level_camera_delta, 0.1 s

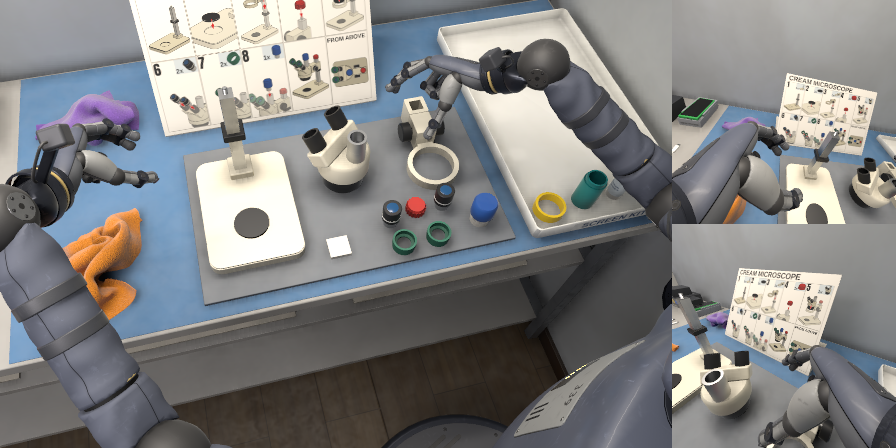R 143 730 669, -56 79 -24, -50 -9 86, 94, tips 15 -8 124, 24 101 125, 7 101 126, -10 41 66, -22 39 59. L -254 624 476, 63 67 39, 53 0 -85, 56, tips 15 -12 124, 24 -82 125, 7 -82 125, -10 -40 66, -21 -39 59. Base. Camera 1671, 2 86 52, 100 -2 0

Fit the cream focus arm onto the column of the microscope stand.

R532513533491515507499t500500500i500500500m500500500r500500500l500500500 L500500500500500500501t500500500i500500500m500500500r500500500l500500500 B500500500
